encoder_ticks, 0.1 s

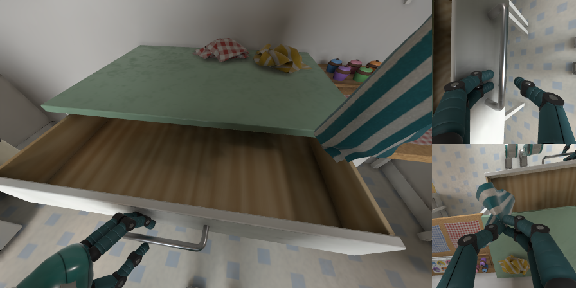R joints 118 70 -94 114 114 -82 -22, 388 -180 1084, 0 -2 -100, 6 100 -2, 0, tips 0 -6 144, 12 6 145, -12 5 146. L joints -9 55 -58 130 -29 -42 81, 214 160 711, 63 -34 -69, -74 0 -68, 34, tips 0 26 146, 12 -25 146, -12 -25 147. Torso joints 487. Base. Head 9 49. Camera 185 12 1041, 65 10 -75, 15 -99 0
3392,2841,982,3350,3347,1111,1800,0,0,-6,144,12,6,145,-12,5,146,1943,2674,1393,3530,1720,1565,2966,34,0,26,146,12,-25,146,-12,-25,147,487,0,0,2048,2145,2601

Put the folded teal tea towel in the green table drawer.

3392,2840,982,3349,3347,1111,1799,0,0,12,134,12,-6,139,-12,-10,138,1876,2630,1476,3526,1776,1600,2859,36,0,26,146,12,-26,146,-12,-29,147,487,0,0,2048,2145,2601
